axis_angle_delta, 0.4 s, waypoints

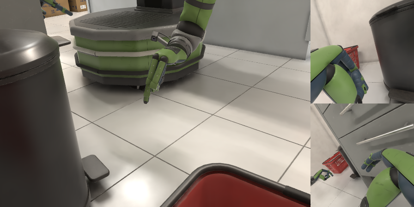R 376 -38 323, -18 86 -47, 95 28 15, 118, tips 15 -28 141, 23 110 144, 6 110 144. L 498 543 184, 62 -1 -79, -70 -47 -54, 0, tips 22 -47 91, 16 -40 141, 6 -34 82. Camera 915 979 475, -64 -62 -45, -68 73 -5

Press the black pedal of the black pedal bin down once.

right position: 0.0 0.0 0.0; rotation: 0.86 -0.45 0.22 0.1
left position: 8.0 -1.3 -4.8; rotation: 0.81 0.52 -0.29 18.5; thumb: 0.0 0.1 0.0; index: -0.2 0.0 0.0; middle: 0.0 0.0 0.0
